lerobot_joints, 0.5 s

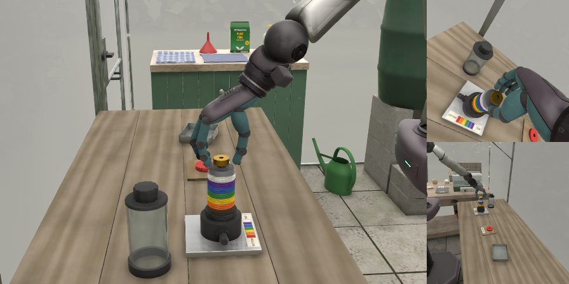R joints -28 20 -4 110 -25 15 35, 518 205 167, -1 0 -100, 98 22 -1, 38, tips 15 21 124, 21 74 125, 4 74 125, -13 74 122, -27 75 110. Torso joints 737. Base. Camera 424 1017 499, 13 -93 -35, -99 -13 0
{"j1.pos": -28.1, "j2.pos": 20.1, "j3.pos": -3.5, "j4.pos": 110.3, "j5.pos": -24.5, "j6.pos": 14.9, "j7.pos": 34.6, "grip.pos": 40, "thumb_x.pos": 14.8, "thumb_y.pos": 20.5, "thumb_z.pos": 124.2, "index_x.pos": 20.7, "index_y.pos": 73.6, "index_z.pos": 125.3, "middle_x.pos": 4.5, "middle_y.pos": 73.5, "middle_z.pos": 124.9, "ring_x.pos": -12.6, "ring_y.pos": 73.5, "ring_z.pos": 121.6, "little_x.pos": -27.3, "little_y.pos": 75.3, "little_z.pos": 109.7, "t1.pos": 736.9, "forward.pos": 0.0, "left.pos": 0.0, "turn_left.pos": 0.0}

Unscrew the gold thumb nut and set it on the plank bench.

{"j1.pos": -57.7, "j2.pos": 31.2, "j3.pos": -28.6, "j4.pos": 97.5, "j5.pos": -29.1, "j6.pos": 47.6, "j7.pos": 93.2, "grip.pos": 40, "thumb_x.pos": 14.7, "thumb_y.pos": 20.6, "thumb_z.pos": 124.2, "index_x.pos": 20.6, "index_y.pos": 73.6, "index_z.pos": 125.4, "middle_x.pos": 4.4, "middle_y.pos": 73.3, "middle_z.pos": 124.9, "ring_x.pos": -12.5, "ring_y.pos": 73.6, "ring_z.pos": 121.6, "little_x.pos": -27.3, "little_y.pos": 75.0, "little_z.pos": 109.7, "t1.pos": 736.9, "forward.pos": 0.0, "left.pos": -0.1, "turn_left.pos": 0.0}
